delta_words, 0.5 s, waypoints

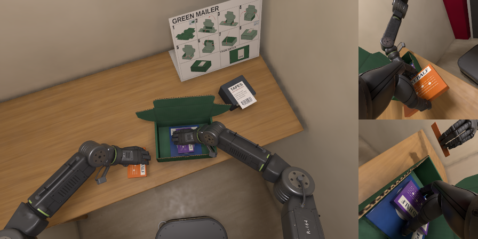R 23 957 245, -3 97 24, -99 0 -12, 81, tips 13 -9 104, 18 87 105, 3 88 106, -11 88 102, -24 86 86. L -162 854 133, 0 100 0, -99 0 -12, 64, tips 12 -1 104, 18 -77 105, 3 -78 106, -11 -79 102, -23 -74 92. Base. Camera 1788, 0 94 34, 100 0 0

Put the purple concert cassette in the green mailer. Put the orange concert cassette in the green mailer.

R right 3 up 80 near 7 tipaway 0t500501501i500500500m500499500r500498500l500501500 L right 0 close 15t502474498i499514500m500507500r500503500l500500500 B500500500
